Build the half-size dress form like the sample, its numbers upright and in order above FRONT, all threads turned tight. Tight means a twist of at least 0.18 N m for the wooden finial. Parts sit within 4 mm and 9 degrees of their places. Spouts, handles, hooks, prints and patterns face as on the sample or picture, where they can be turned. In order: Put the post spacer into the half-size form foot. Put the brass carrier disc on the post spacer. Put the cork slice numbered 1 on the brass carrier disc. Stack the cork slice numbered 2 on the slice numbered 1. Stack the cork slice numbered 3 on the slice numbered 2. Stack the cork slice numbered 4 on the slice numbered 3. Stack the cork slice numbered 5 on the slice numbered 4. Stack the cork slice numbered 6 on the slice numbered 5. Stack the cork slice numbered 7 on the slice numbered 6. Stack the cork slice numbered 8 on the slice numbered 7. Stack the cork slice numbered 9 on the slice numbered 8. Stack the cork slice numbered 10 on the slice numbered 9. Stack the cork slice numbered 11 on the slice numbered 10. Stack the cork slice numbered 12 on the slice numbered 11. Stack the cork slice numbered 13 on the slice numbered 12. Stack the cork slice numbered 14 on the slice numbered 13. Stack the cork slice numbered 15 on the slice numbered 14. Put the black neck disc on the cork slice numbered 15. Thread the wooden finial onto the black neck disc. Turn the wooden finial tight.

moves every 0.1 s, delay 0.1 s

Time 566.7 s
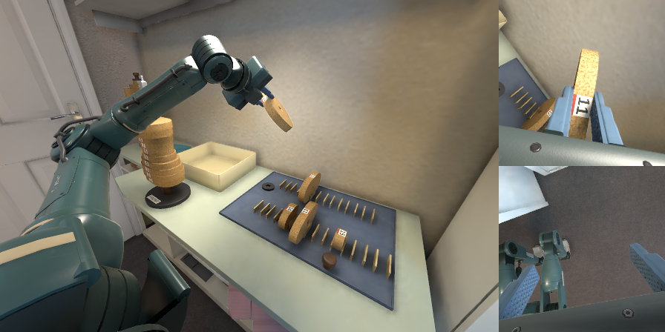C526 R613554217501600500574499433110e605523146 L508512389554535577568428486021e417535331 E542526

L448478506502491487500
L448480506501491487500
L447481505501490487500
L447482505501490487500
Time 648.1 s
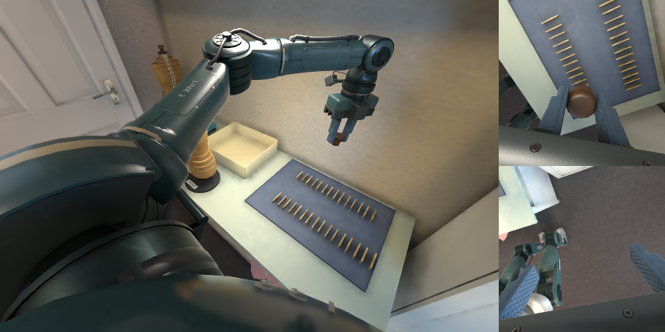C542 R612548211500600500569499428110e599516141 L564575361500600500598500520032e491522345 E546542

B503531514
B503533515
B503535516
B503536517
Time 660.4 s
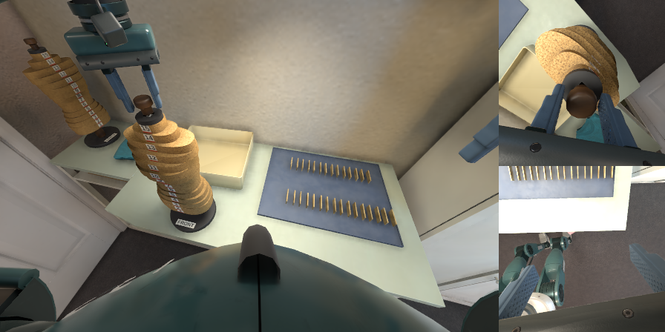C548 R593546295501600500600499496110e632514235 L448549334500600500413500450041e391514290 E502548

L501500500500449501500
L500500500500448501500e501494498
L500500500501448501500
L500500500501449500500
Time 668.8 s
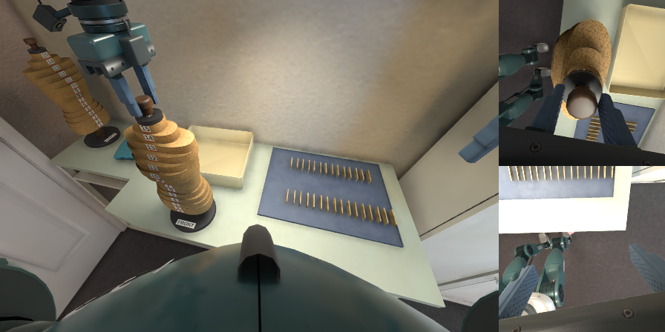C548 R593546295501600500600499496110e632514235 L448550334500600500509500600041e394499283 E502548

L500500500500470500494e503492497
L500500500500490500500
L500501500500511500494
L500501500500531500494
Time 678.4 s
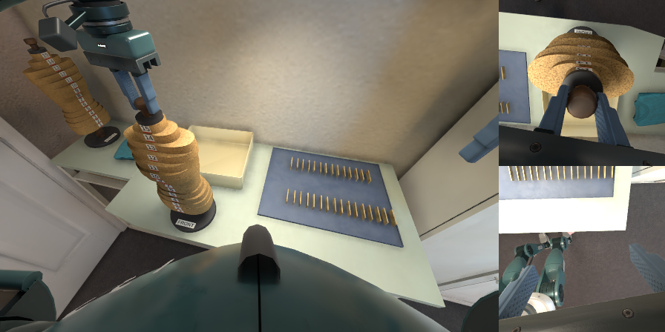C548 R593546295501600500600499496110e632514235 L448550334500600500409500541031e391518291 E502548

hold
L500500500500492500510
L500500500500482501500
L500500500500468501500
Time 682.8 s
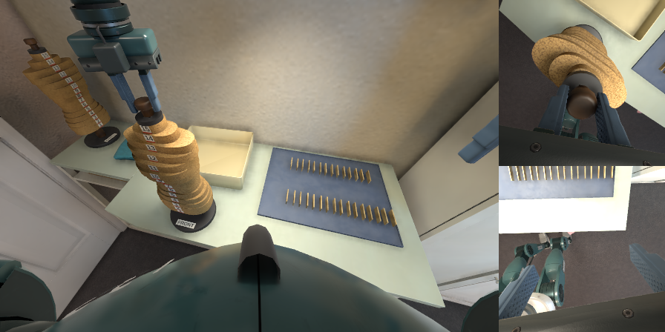C548 R593546295501600500600499496110e632514235 L448550334500600500600500494032e392507287 E502548

L499500499499552499500
L499500499499552499500
L499500499499552499500e498505502
L499500499499552499500
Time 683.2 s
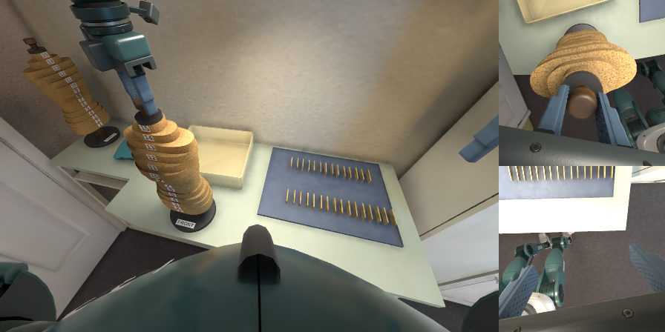C548 R593546295501600500600499496110e632514235 L448550334500600500573500432032e392509288 E502548

L499500499499552499500
L499500499499552499500e500506502
L499500499499552500500
L499500500499551500500
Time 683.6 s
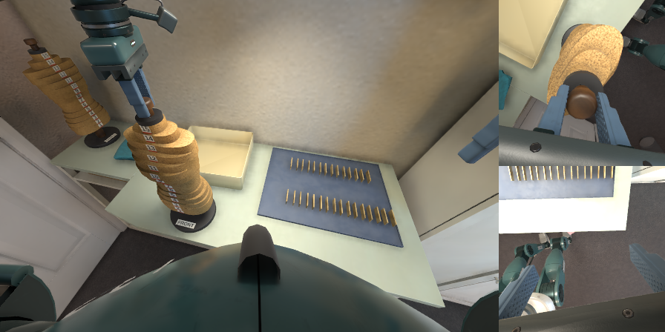C548 R593546295501600500600499496110e632514235 L449550334500600501502501400032e391512289 E502548

L499500500499552500500e500505503
L499500500499553500500
L499500500499552500500
L499500500499551500500e501505503
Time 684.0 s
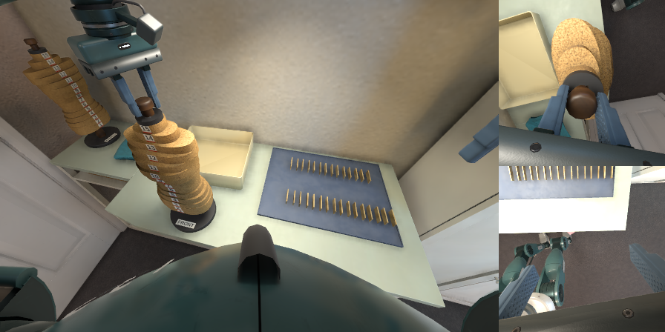C548 R593546295501600500600499496110e632514235 L449550334500600501424501435032e391516290 E502548

L499500500499552500500
L499500500499553500500e501503502
L500500500499551500500
L500499500499542500500
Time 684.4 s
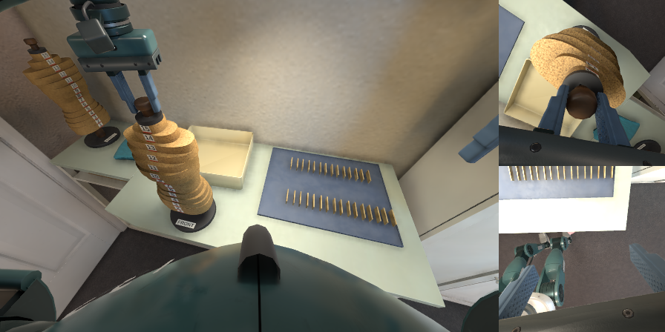C548 R593546295501600500600499496110e632514235 L448550334500600500400500507032e391517291 E502548

L500499500500532500500
L500499500500518500500
L500500500500507500496
L500500500500502499508
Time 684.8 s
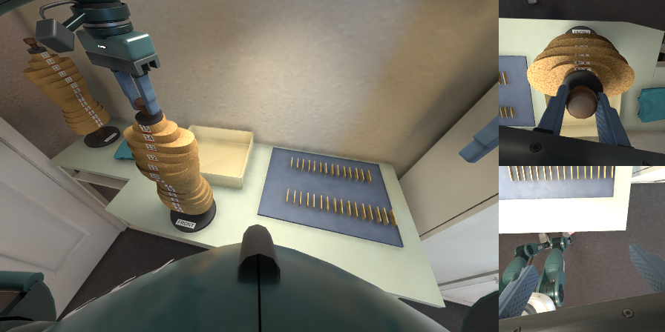C548 R593546295501600500600499496110e632514235 L448550334499600500410500544032e392518292 E502548

hold
hold
hold
L500500500500505500504e500497499
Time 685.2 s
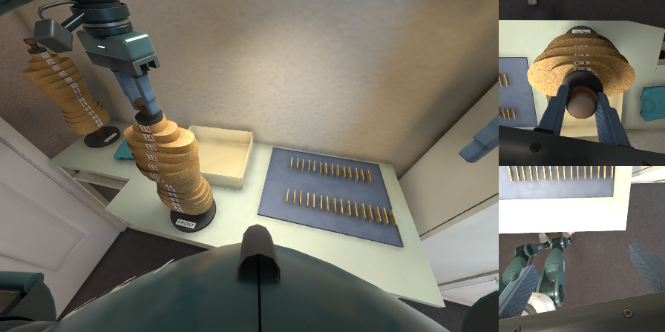C548 R593546295501600500600499496110e632514235 L448550334500600500411500545032e391519292 E502548

L500500500500510500500
L500500500500514500500
L500500500499517500500
L500500500499513500500
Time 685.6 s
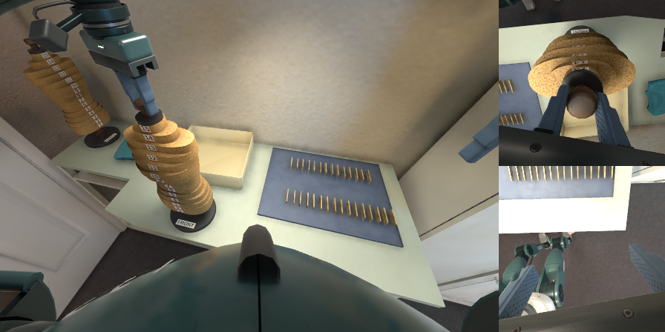C548 R593546295501600500600499496110e632514235 L448550334500600500417500556032e391518291 E502548

hold
hold
L500500499500503500515
hold
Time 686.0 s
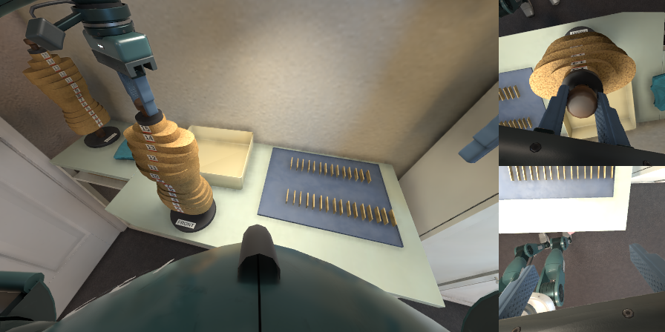C548 R593546295501600500600499496110e632514235 L448550334500600500420500561032e392519292 E502548

hold
hold
hold
hold
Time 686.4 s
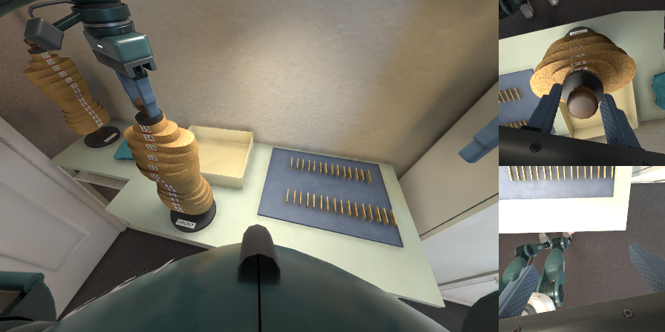C548 R593546295501600500600499496110e632514235 L449550334500600500422500562047e392519292 E502548

L500499500500500500528
L500493500
L500487500
L502482497
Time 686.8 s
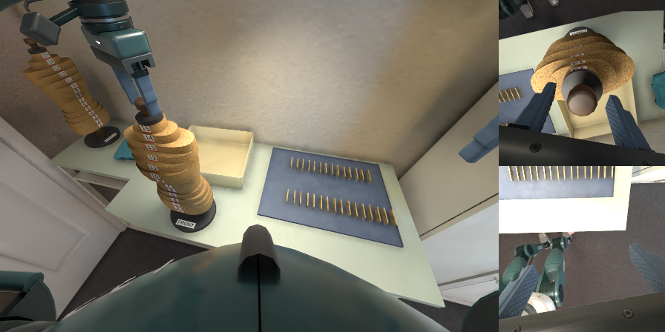C548 R593546295501600500600499496110e632514235 L448548334500600500422500562065e392518292 E502548

L506481492
L515487481e503488498
L523495471e503490499
L526498465
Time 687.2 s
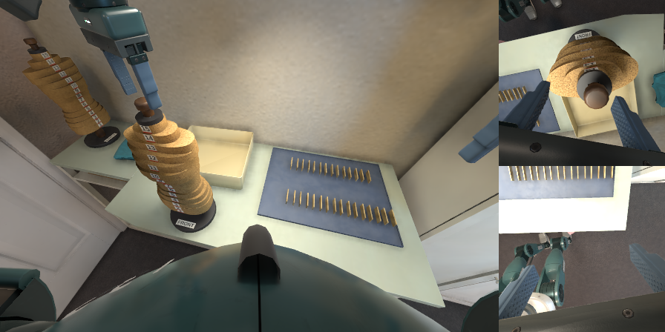C548 R593546295501600500600499496110e632514235 L453542328500600500422500562075e393514292 E502548

L526499466500500500500
L519500475
L512500484
L506501492
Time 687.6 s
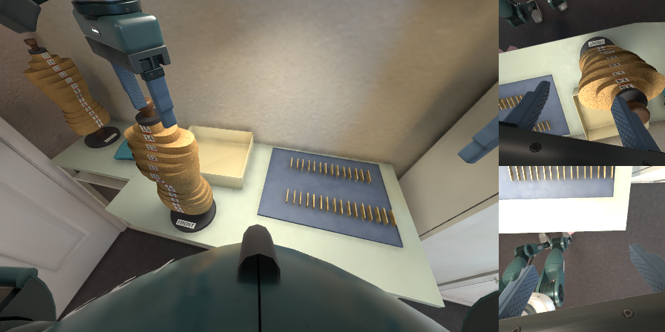C548 R593546295501600500600499496110e632514235 L463542315500600500422500562075e396511293 E502548

hold
L500500500
hold
hold
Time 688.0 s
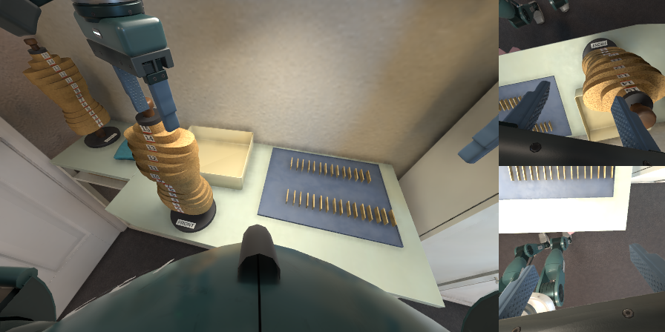C548 R593546295501600500600499496110e632514235 L464542314500600500422500562075e396511293 E502548

hold
hold
hold
hold
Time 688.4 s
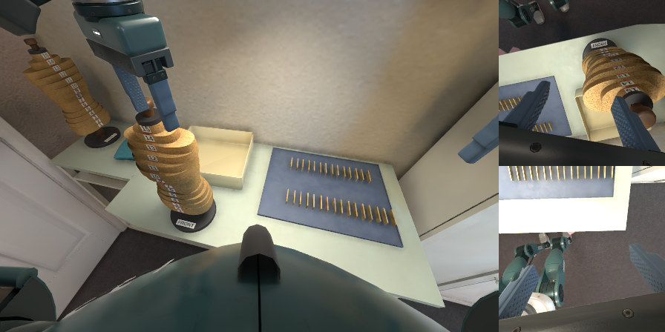C548 R593546295501600500600499496110e632514235 L464542314500600500422500562075e396511293 E502548

done
